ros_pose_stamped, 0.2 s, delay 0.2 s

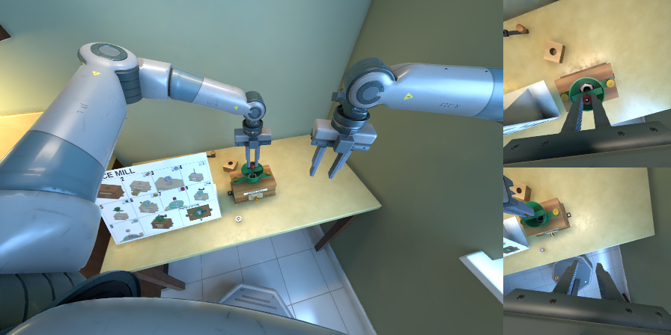R 489 -140 321, 0 0 -100, 0 -100 0, 44. L 608 92 190, 0 0 -100, 25 -97 0, 21. Base. Camera 134 13 711, 65 11 -75, 17 -99 0
right_pose: {position: {x: 0.4886, y: -0.1403, z: 0.3209}, orientation: {x: -1.000, y: 0.001, z: -0.002, w: 0.001}}
right_gripper: {position: 0.0439}
left_pose: {position: {x: 0.6080, y: 0.0923, z: 0.1896}, orientation: {x: -0.992, y: -0.127, z: 0.000, w: 0.001}}
left_gripper: {position: 0.0207}
base: {forward: 0.0000, left: 0.0000, turn_left: 0.000}

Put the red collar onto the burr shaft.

right_pose: {position: {x: 0.4883, y: -0.1402, z: 0.3209}, orientation: {x: -1.000, y: 0.001, z: -0.002, w: 0.001}}
left_pose: {position: {x: 0.6073, y: 0.0924, z: 0.1869}, orientation: {x: -0.992, y: -0.127, z: 0.000, w: 0.001}}
left_gripper: {position: 0.0108}
